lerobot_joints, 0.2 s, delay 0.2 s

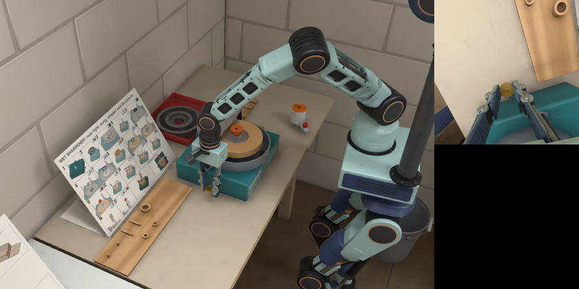R joints -45 45 -26 100 28 40 -75, 490 221 864, 1 0 -100, 98 -19 1, 28. Torso joints 382. Base. Camera 90 1328 2032, 25 -72 -64, -95 -33 1
{"j1.pos": -44.8, "j2.pos": 45.2, "j3.pos": -25.7, "j4.pos": 100.3, "j5.pos": 28.4, "j6.pos": 40.5, "j7.pos": -75.2, "grip.pos": 20, "t1.pos": 381.5, "forward.pos": 0.0, "left.pos": 0.0, "turn_left.pos": 0.0}

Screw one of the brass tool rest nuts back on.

{"j1.pos": -37.2, "j2.pos": 35.0, "j3.pos": -18.2, "j4.pos": 99.3, "j5.pos": 14.0, "j6.pos": 47.7, "j7.pos": -114.2, "grip.pos": 0, "t1.pos": 381.3, "forward.pos": 0.1, "left.pos": 0.0, "turn_left.pos": 0.0}
